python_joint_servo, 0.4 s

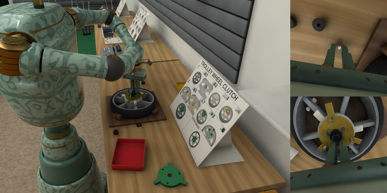R joints 79 -14 -96 70 -134 100 160, 382 147 82, -1 0 -100, -97 26 1, 8. L joints 83 64 -114 110 90 -69 -94, 376 337 8, 0 0 -100, 26 -97 0, 17. Torso joints 388. Base. Camera 501 -909 679, -5 86 -51, 100 6 -1
right.servo_j([1.379, -0.251, -1.676, 1.215, -2.337, 1.737, 2.794])
right.gripper.move(0.008)
left.servo_j([1.448, 1.122, -1.998, 1.919, 1.570, -1.213, -1.636])
left.gripper.move(0.017)
torso.move(0.388)
base.move(0.000, 0.000, 0.000)

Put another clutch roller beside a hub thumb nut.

right.servo_j([1.439, -0.237, -1.648, 1.266, -2.312, 1.786, 2.795])
right.gripper.move(0.000)
left.servo_j([1.471, 1.138, -1.992, 1.942, 1.594, -1.243, -1.616])
